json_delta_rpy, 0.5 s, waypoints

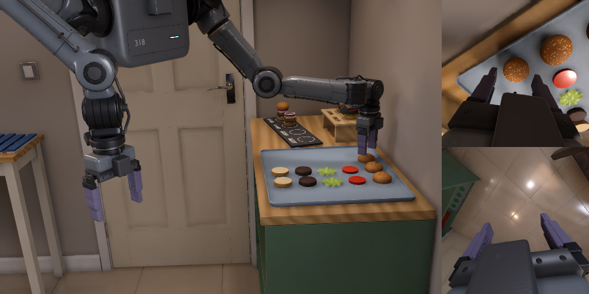R 353 -402 1045, 0 0 -100, 0 -100 0, 94. L 502 547 912, 0 0 -100, -3 -100 0, 69. Base. Camera 1095 -907 1460, -62 71 -33, 76 64 -6

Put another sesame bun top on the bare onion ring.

{"right": {"position": {"x": -0.1, "y": 0.0, "z": 0.0}}, "left": {"position": {"x": -0.9, "y": -0.4, "z": -34.0}, "rotation": {"roll": 0.0, "pitch": -0.1, "yaw": 0.0}, "grip": 0.69}}
